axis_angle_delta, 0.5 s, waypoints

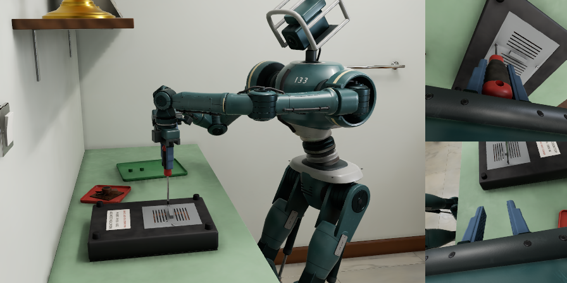R 442 -282 231, 20 74 -65, 97 -26 1, 36. L 562 -55 207, 1 0 -100, 7 100 0, 31. Base. Camera 1178 1298 659, -49 -84 -25, -86 50 -1

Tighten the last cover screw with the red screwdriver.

right position: 0.1 0.0 0.0; rotation: 0.10 0.99 0.06 0.1
left position: 0.0 -0.1 0.5; rotation: -0.03 0.11 -0.99 5.8; gripper: 0.0
base: 0.0 0.0 0.0
